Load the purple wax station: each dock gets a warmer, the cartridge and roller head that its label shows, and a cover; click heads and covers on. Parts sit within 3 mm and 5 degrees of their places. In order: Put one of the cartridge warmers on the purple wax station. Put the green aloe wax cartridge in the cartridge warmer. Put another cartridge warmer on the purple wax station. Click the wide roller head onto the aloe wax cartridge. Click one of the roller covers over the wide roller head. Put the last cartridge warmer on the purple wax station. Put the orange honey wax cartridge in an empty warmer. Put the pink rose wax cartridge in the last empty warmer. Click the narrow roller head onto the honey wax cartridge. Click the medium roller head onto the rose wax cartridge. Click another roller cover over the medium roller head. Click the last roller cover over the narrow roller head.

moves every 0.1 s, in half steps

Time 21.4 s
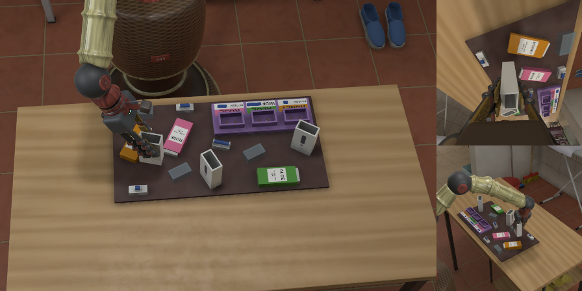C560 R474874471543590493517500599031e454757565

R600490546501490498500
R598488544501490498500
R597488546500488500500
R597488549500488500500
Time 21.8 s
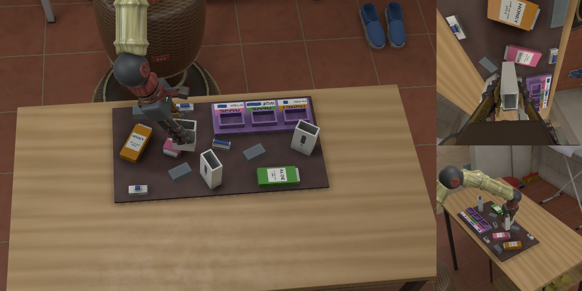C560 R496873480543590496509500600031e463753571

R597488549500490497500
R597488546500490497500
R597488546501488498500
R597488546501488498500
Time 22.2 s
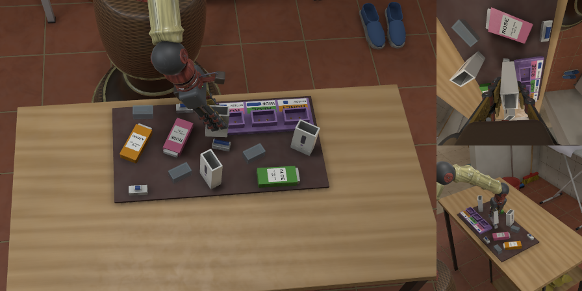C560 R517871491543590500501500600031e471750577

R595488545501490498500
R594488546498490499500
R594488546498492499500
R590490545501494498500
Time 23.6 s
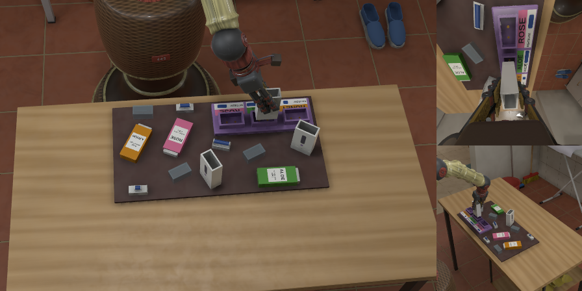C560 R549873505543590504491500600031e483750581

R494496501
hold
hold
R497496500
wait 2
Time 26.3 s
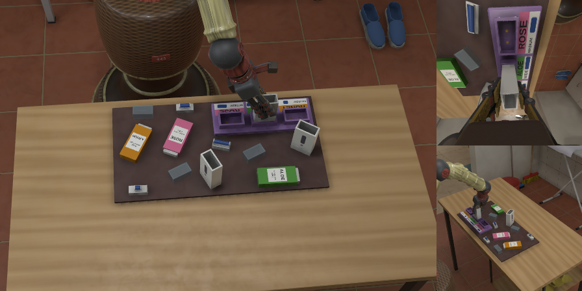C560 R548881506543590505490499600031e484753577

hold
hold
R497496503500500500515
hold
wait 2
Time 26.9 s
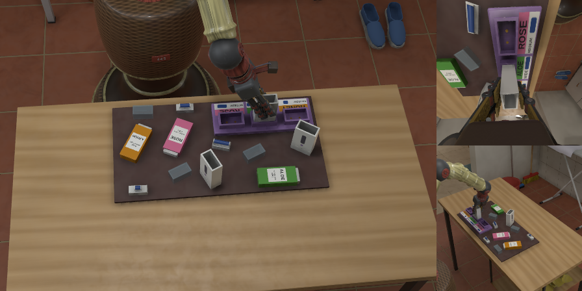C560 R548881506543590505490499600031e484753577

hold
hold
hold
hold
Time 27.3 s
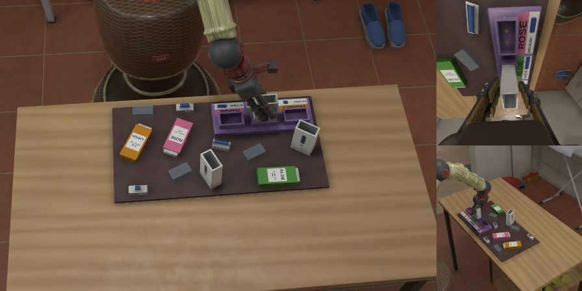C560 R548881506543590505490499600046e484753577

hold
R492484501
R484464500500500500527
R477442499
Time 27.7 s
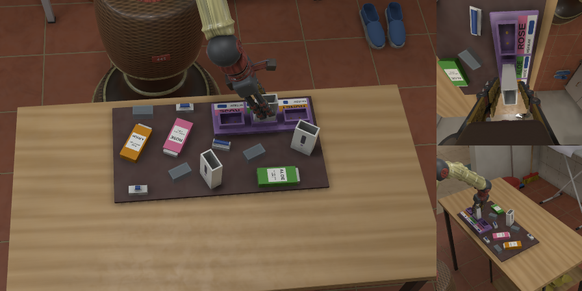C560 R546877506543590505490499600046e483752579

R474426500500496500500
R479432501500486500500
R487450500500472503500
R496466499500464503500
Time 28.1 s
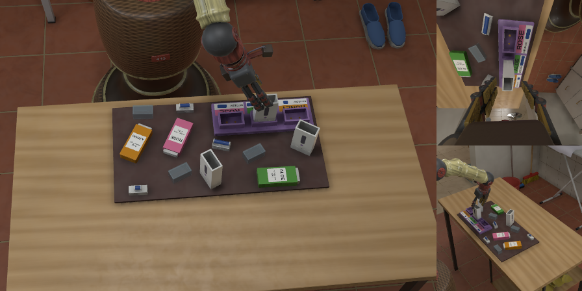C560 R542864506541590511476499597066e480748582

R500472500500460503500
R501474498500460503500
R504474493499462502500
R507484488499462502500
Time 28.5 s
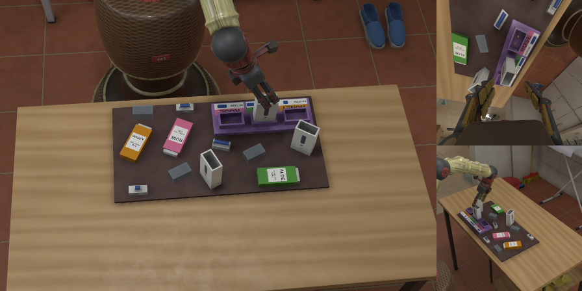C560 R543859504535591522449499586073e482751578

R510490485499462502500
R511494480497462503500
R510496482497462503500
R511498483499462502500
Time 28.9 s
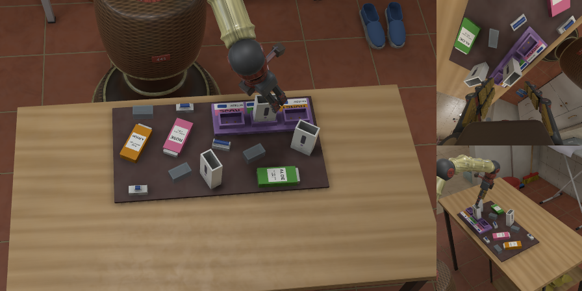C560 R546859500525592529426498568073e488756570

R510498485497462500500
R508498484497462500500
R510496485497462500500
R510496485497462500500
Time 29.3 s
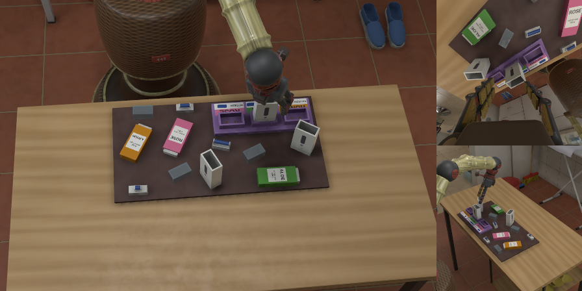C560 R549859496515593533410499544073e493762564

R508496484497462500500
R510496482497462500500
R511498483497462500500
R510498485497462500500
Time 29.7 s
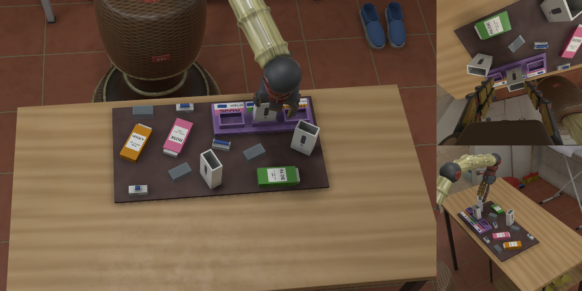C560 R552859492505594535401499516073e499769559

R508496484497462500500
R510496482496462499500
R510498482496462499500
R510498482496462499500
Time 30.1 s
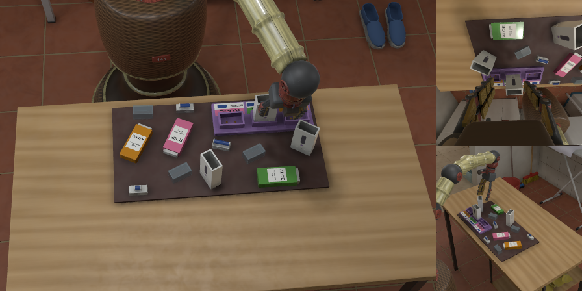C560 R554859487495595532401500487073e504775555

R510496482496462499500
R511496483497462500500
R512498482498462499500
R511498480497462497500
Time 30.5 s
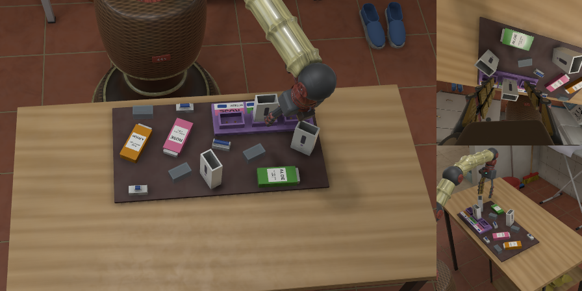C560 R558859483487595528409500459073e509781552

R511496480497464497500
R512496482497464497500
R512498479497462497500
R513498477497462497500
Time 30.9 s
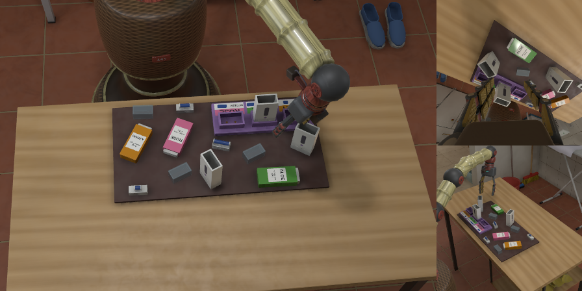C560 R561859478482596522424500435073e514787551

R513498477497462497500
R513498477497462497500
R515498476497462497500
R516502474497462497500
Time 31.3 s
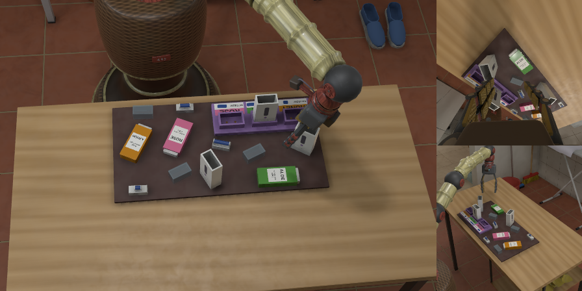C560 R565859472478597514446500416073e518794548

R516508474497462497500
R515512476500464497500
R513518477500466497500
R511526483498468496500
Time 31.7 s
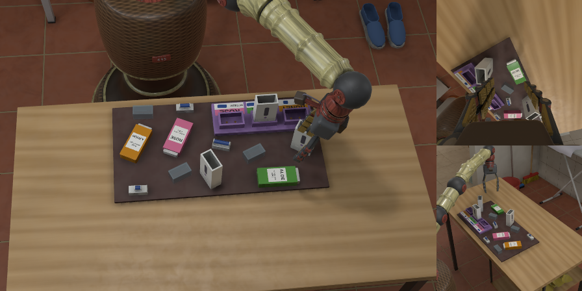C560 R569862466477597509467501405073e523807545

R506528489497470497500
R501528496498474499500
R500538497500474497500
R498552499500474497500
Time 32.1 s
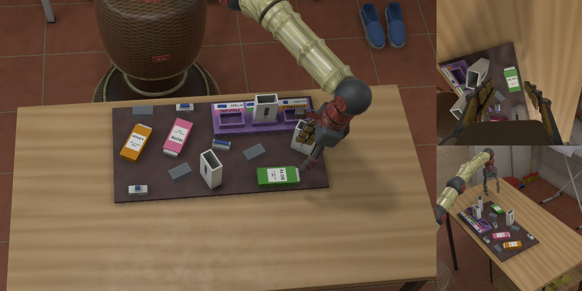C560 R571872463477597503491501400073e523807545

R496556502498474496500
R496560505498476496500
R496560505500482497500
R497548503498490499500
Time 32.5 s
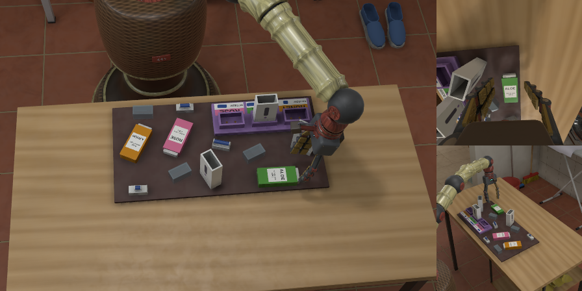C560 R571885463479598499506501400073e522803547

R496528502
R497506503
R496498505
hold
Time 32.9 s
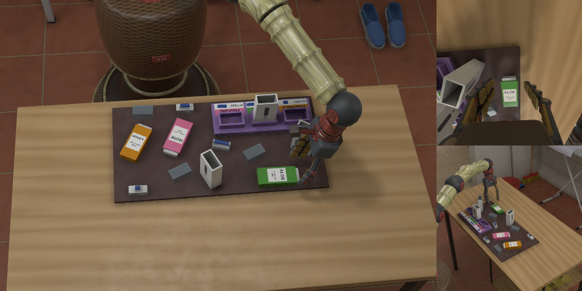C560 R571888463479598498507500400073e522803548

hold
R496498502
R495508503501498498500
R493520505
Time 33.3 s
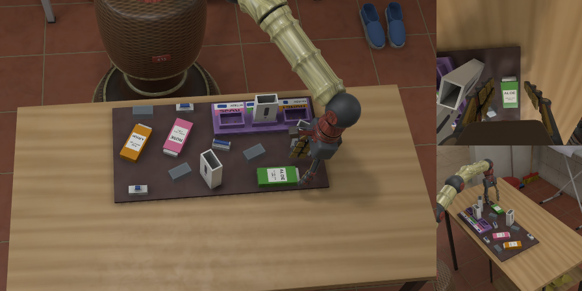C560 R571890463480598499508500400073e522803547

R492528504
R490526502500500500464
R490522502
R493518502
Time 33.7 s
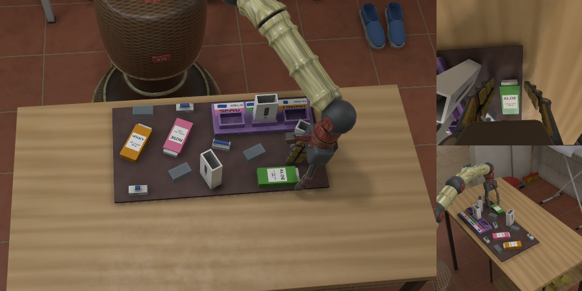C560 R569896463479598499508501400073e522804547

R495510503
hold
hold
hold
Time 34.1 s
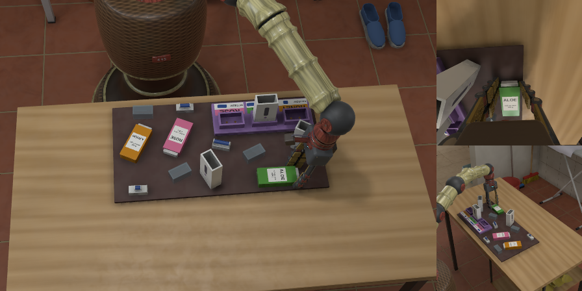C560 R569897463479598499508501400049e522805547

hold
hold
hold
R496476502498504499500
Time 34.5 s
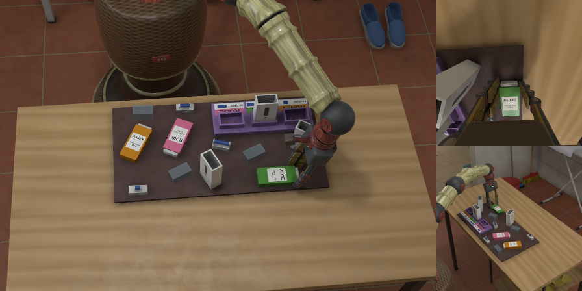C560 R569897463479598499507501400048e522805547

R497454503500510497500
R497436503500522497500
R496432505499532494500
R496434505499538494500
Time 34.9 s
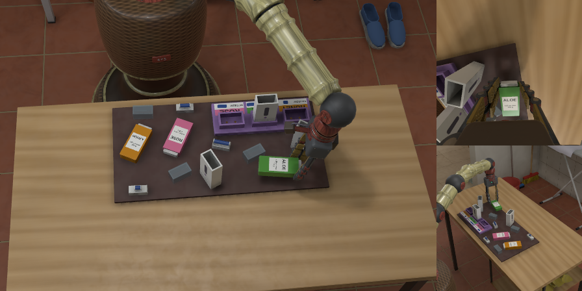C560 R569885463483599502489500401048e520801547

R497434503499538492500
R497442503498536490500
R496442502498536490500
R496444505496536489500
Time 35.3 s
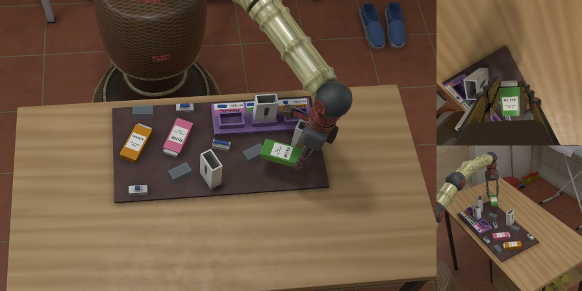C560 R569873463491600504461500408048e517795547

R497444503495536488500
R496444505492534488500
R496446507492534488500
R494446511490534487500
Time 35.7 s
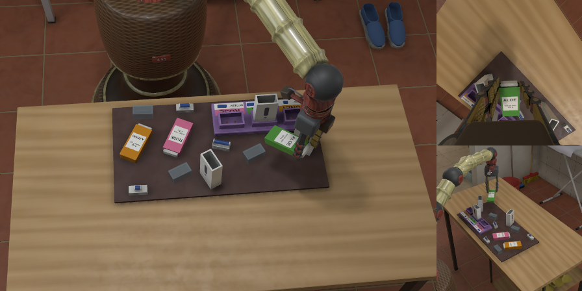C560 R569862464501600499439500421048e511784552

R493448512489534485500
R490448515484532484500
R489452520484530484500
R490452525481528485500
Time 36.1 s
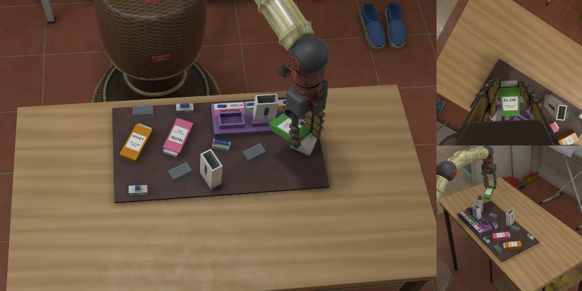C560 R568852467512598486422501438048e504768563

R487456528480528486500
R483462533477526487500
R481466536476526485500
R481472539475524487500
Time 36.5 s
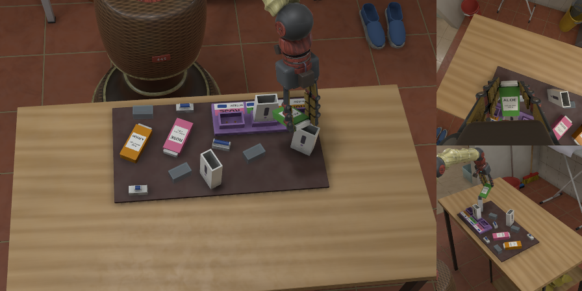C560 R564845474518592466411501455048e496754579

R480476540473522488500
R478482539472522490500
R477484541470520489500
R478486542469518490500
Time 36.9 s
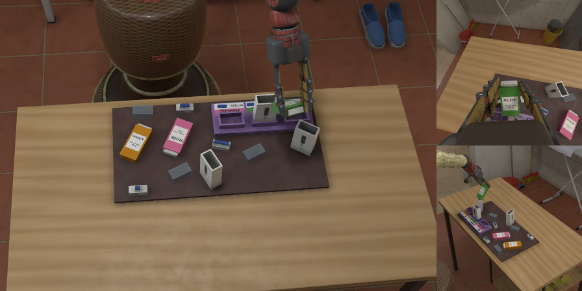C560 R560842483519581444405500469048e488746596

R478490542469516490500
R480492540469514493500e483498546
R480492540469514493500
R480492540468512492500
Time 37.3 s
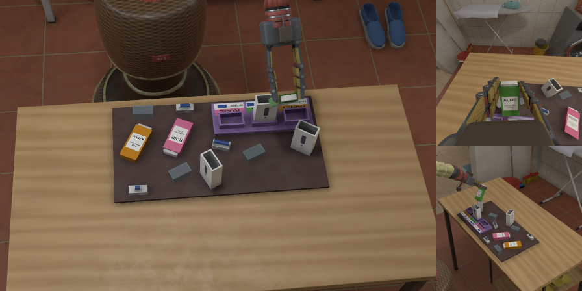C560 R556841492516565425402500479048e482746608

R477492543465512492500
R476492548464510494500
R478490549463510495500
R476492551463508495500
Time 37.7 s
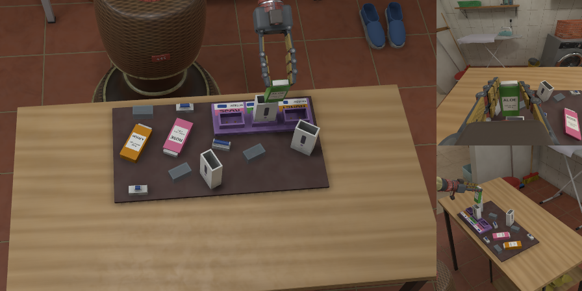C560 R552841502512541410401500486048e476754619

R474494554461506494500
R476500548468504495500
R484512536477504497500
R490518518488504498500
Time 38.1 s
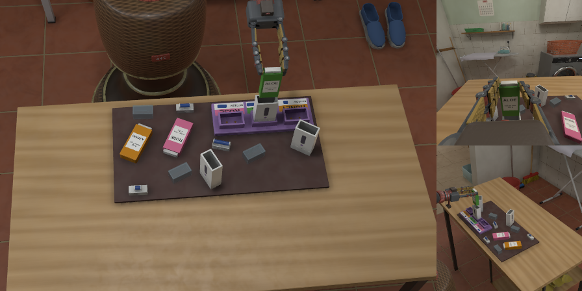C560 R548843511511521403401500489048e473761623

R496516507
R496506502500500500500
hold
hold
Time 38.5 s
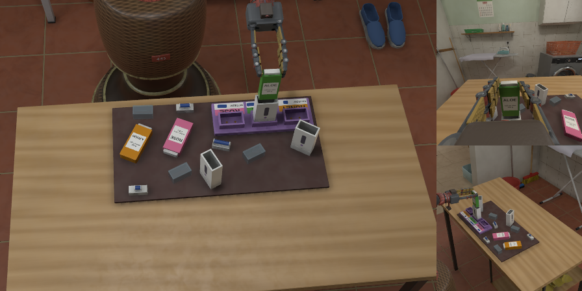C560 R547845511510521403401500490048e475762622

hold
R499498502
hold
hold
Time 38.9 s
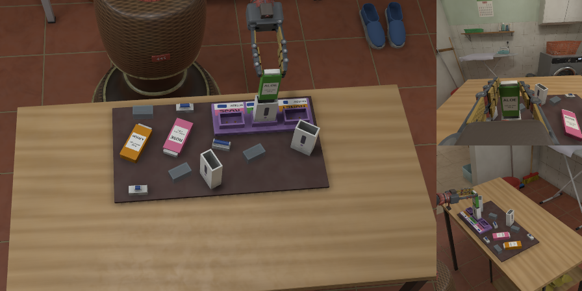C560 R548845511510521403401500490048e475762622

R497500500
R494506498500498497500
R494510498
R496510499
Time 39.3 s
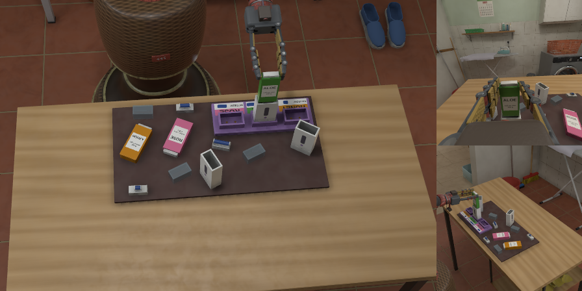C560 R547847510511521403401501489048e475763622

R499512502
R499516502
R497524503
R497536503
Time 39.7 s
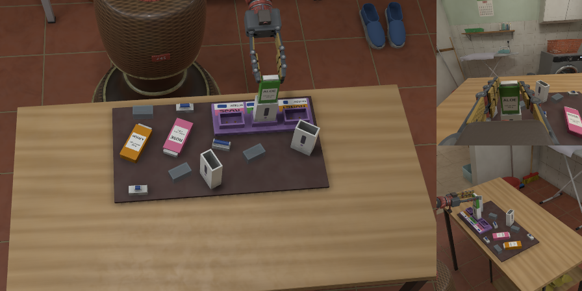C560 R547851510511520403401502489048e477765620

R499546502
R499550502
R499548502
R497548503
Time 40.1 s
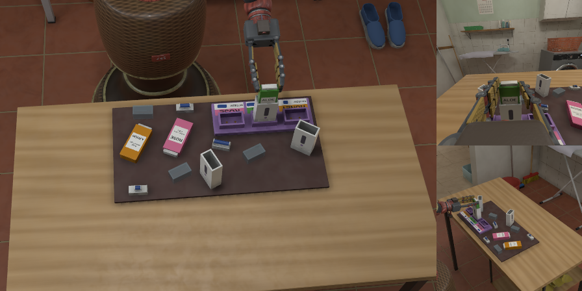C560 R547861510511520403401501489048e482769617

R499538502
R499528502
R497514503
R496504502
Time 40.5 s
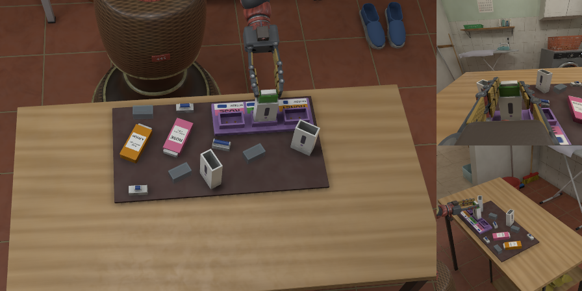C560 R548867510511520403401501489048e485772615

hold
hold
R499498502500500500515
hold
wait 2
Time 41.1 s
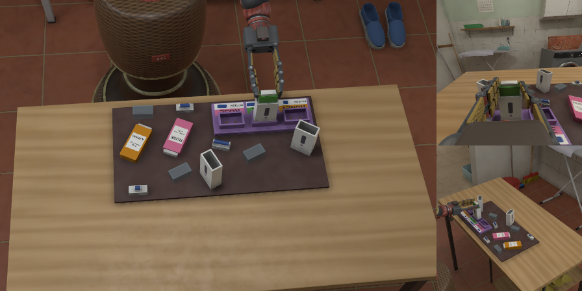C560 R548867510511521403401501489051e485772615

hold
hold
hold
R495484512
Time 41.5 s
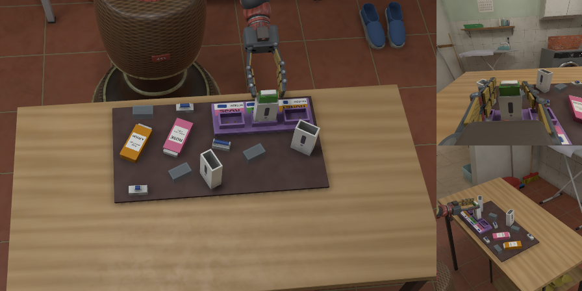C560 R548867510511521403401501489063e485772615

R494466526503502500520
R490440525508510499500
R488420511516522500500
R483430486523528501500
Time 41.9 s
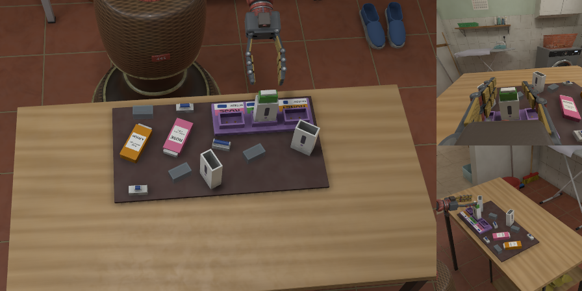C560 R546856514504526404400502496064e480765620

R475458458526530500500
R465480442524530499500
R461492440524532496500
R462496445522532495500
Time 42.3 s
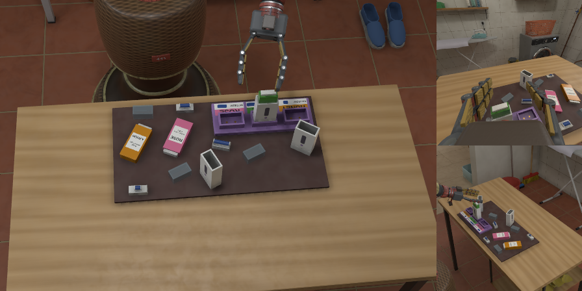C560 R540851503483544412402501519083e483759615

R464498450522530495500
R464498450524530493500
R464498450523530491500
R467498449522530489500
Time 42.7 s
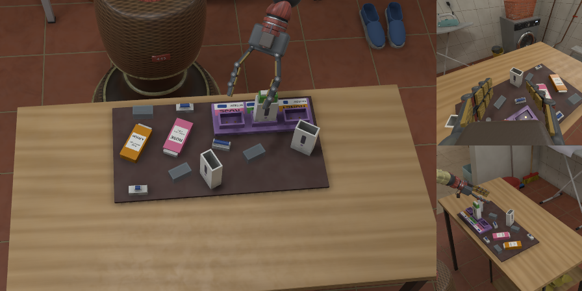C560 R533851492467560427409500541083e489758605

R467498449519530490500
R465498451517530488500
R465500451519528487500
R465498448518528484500
